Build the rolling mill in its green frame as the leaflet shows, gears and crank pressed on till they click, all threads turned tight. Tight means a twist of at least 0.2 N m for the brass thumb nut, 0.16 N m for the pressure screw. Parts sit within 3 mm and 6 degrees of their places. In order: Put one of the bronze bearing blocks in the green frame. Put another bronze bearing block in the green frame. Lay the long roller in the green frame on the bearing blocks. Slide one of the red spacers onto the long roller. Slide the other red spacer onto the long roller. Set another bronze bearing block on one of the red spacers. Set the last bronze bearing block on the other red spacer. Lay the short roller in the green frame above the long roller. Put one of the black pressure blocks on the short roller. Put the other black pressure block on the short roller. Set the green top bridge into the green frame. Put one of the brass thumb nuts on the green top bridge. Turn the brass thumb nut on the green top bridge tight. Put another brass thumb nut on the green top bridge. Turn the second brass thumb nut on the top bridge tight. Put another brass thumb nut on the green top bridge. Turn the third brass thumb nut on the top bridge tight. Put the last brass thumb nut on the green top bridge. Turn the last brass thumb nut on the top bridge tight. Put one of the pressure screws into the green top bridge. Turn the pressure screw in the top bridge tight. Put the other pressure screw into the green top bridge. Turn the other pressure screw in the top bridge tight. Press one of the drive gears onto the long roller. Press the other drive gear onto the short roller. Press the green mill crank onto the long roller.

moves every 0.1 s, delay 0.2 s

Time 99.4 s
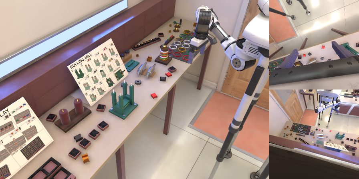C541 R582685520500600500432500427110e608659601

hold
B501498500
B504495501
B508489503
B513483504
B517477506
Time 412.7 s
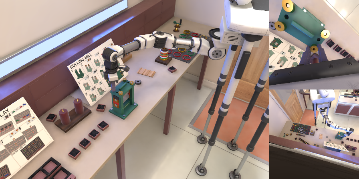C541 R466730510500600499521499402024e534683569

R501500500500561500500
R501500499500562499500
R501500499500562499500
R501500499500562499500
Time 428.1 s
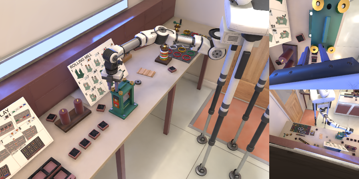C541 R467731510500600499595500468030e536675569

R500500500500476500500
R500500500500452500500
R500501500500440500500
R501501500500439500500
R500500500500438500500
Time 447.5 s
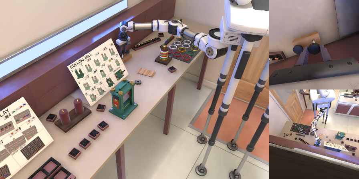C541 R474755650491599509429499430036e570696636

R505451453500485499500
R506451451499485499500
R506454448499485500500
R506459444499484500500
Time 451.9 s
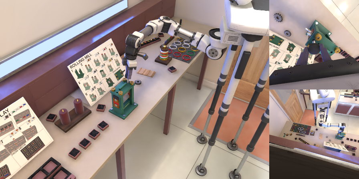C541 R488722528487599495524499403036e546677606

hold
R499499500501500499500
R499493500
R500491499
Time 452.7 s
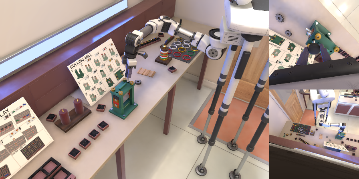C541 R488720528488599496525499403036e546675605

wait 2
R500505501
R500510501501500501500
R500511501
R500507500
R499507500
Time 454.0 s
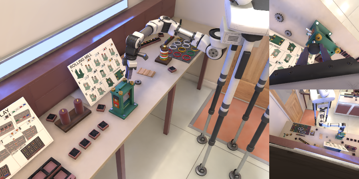C541 R488722529487599497525500403036e546676605

R500507499
hold
R500507501
hold
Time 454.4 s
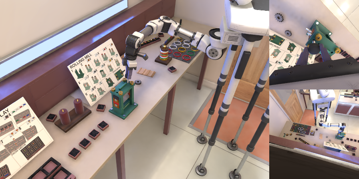C541 R488722528487599497524501403036e546676605

hold
hold
R499507500
hold
hold
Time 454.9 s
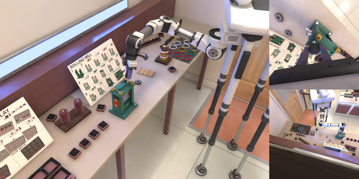C541 R488722529486599497525500403036e546676605

R500499500
R500493500
R500492500499500499500
R500495500
hold
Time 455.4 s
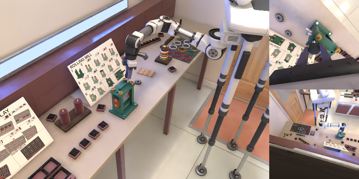C541 R488721529487599497525500403036e546675605

hold
hold
hold
hold
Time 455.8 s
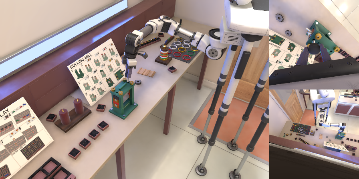C541 R488720529488599496525499403036e546675605

R500504500
R501509500500500501500
R501510500
R500508500
hold
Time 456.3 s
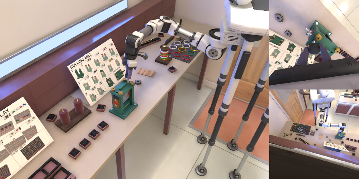C541 R488721528487599496525499403036e546676605

hold
hold
R500502500
R500504500
R499506500
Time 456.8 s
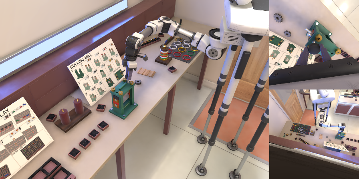C541 R489723529487599496525499403036e546677606

R499505500
R499503500501500501500
hold
hold
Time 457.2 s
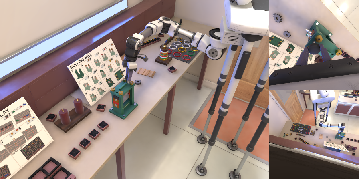C541 R489725529487599496525499403036e546678606

R500500500500500500500
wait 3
R499501500500500500510
R499501500500500500506
hold
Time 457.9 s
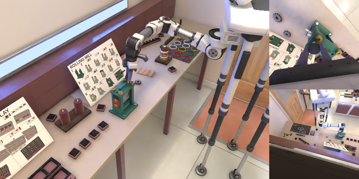C541 R489725529487599496525499403036e546677606

hold
hold
hold
hold
hold
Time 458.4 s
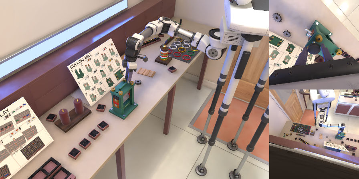C541 R488725529487599496525499403042e546678606

R501501500502500496500
R501502500503500493500
R500502499503500492500
R500500500503500493500
hold
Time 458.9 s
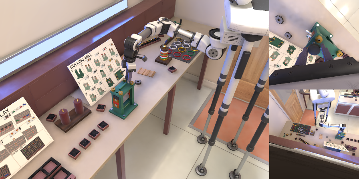C541 R489725529493600499524500403042e545678604

hold
hold
R500501500500500500492
hold
hold
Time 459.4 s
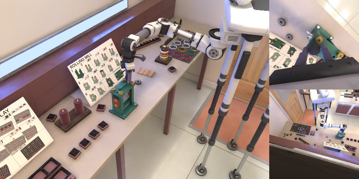C541 R489725529498600501525501403042e543677601

hold
hold
hold
R500500500500512500497
R500500500499535500497
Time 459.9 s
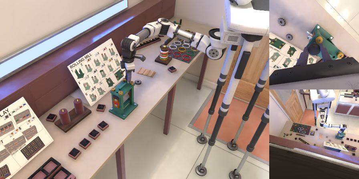C541 R489725529498600501525501403037e543677601

R500500500499552500497
R500500500499559500500
R500500500499559501500
R500500500499559501500
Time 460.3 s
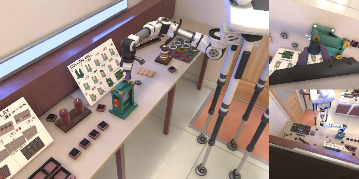C541 R489725528498600501473500404037e544676600

R500500500498559501500
R500500500498560501500
R501500501499560501500
R501500501499559501500
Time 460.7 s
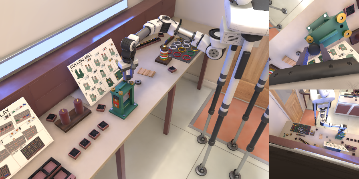C541 R488726528498600501415499447037e544672600

R501500501499559501500
R501500501499559500500
R501500501499560500500e500498499
R502500501499560500500
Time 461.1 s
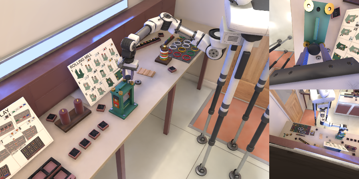C541 R488726528497600500404497528037e546668600

R502500501499559500497e501498500
R502500500499559500500e499503500
R502500500499559499500
R502500500499559499500
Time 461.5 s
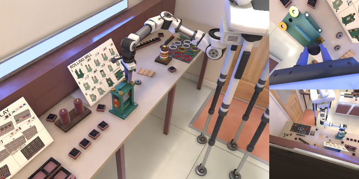C541 R488726528497600501467498594037e546667599

R502500500499559500500e499503501
R502500500499560500500
R502500500498560500500
R502500499498559500500e500502501
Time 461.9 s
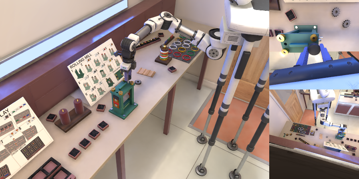C541 R488726529497600501548500588037e546667599

R501500499499559501500e499506502
R501500499499559500500
R501500500499547500510
R501500500499524500506
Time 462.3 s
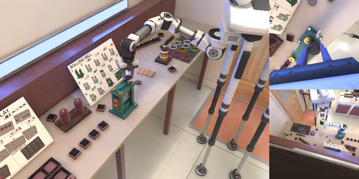C541 R488726529498600501598502522037e546667599

R501500500500507500500
hold
hold
hold
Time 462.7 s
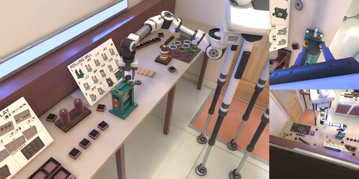C541 R489726529498600501599502489047e546666599

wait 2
R500500499500476500500
R500500500500451500500
R500500500501439499500
R500500500501439499500
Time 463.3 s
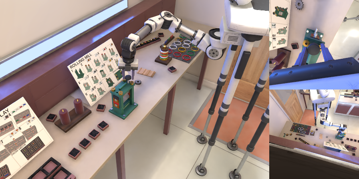C541 R489726528498600501600502501043e546666599

R500500500501439500500
R500500500501439500500
R500500500501439500500
R500500500501439500500
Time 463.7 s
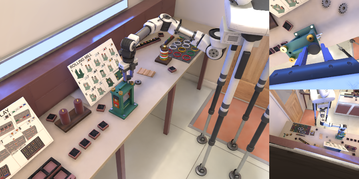C541 R489726528498600500564501577043e545671600

R500501501502439500500
R500500500502438500500
R500500499501438499500
R500500500501439499500e497512500
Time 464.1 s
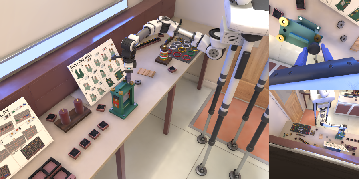C541 R489726529498600501483499598043e544674601

R500500500501439499500
R500500500501439499500
R500500500501439500500
R500500500501439500500
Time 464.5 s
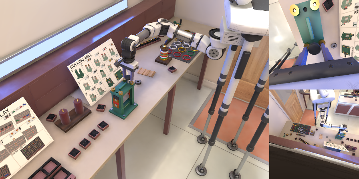C541 R489726529498600501413498550043e543679601

R500501500501438500500
R500500500501438499500
R500500500501439499500
R500500500501439500500
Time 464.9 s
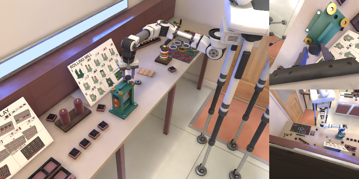C541 R489726529498600501403498476043e543681601

R500501500501439500500
R500500500502439500500
R500500500502438499500
R500500500501442499492e498506498
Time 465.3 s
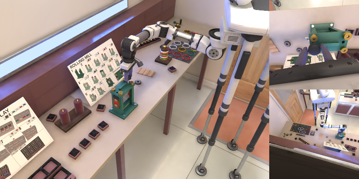C541 R489726529498600500466499406043e542683601

R500500500501463500500
R500500500500485500500
hold
hold
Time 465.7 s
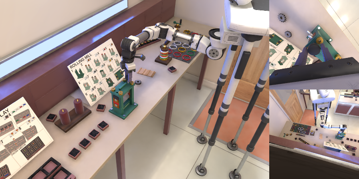C541 R489726528498600501539501408043e542685600

R500500500500501500496
hold
hold
R500500500500504500500
R500500499500524500500
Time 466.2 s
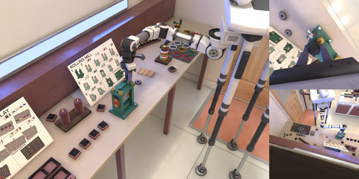C541 R489726529498600501541502409037e542685600

R500500499499546500500
R500500500499559501500
R500500500498561501500
R500500500498561501500
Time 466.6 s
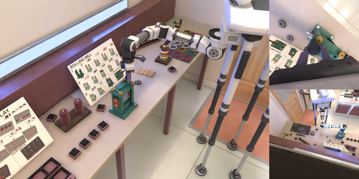C541 R489726529498600501510501400037e542684600

R500500500498561501500e500498500
R500500500499562501500
R500500500498562501500
R500500501498562501500
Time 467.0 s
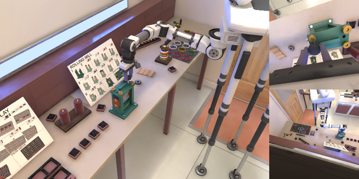C541 R489726528498600501439500421037e542682600

R501500501499561501500
R501500501499561501500
R501500501499561501500
R501499501499562500500
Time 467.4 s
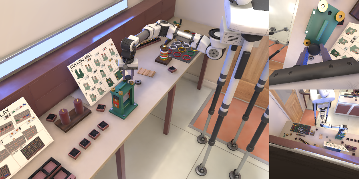C541 R488726528498600500400498507037e543680600

R502499501500562500500
R502499501500561500500
R502499500499561500500
R502499500499561500500
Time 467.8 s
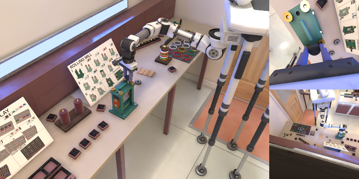C541 R488726528498600500442498581037e544677601

R502499500498561500500e502494501
R502499500498561500500
R502499500498562500500
R502499500499562500500
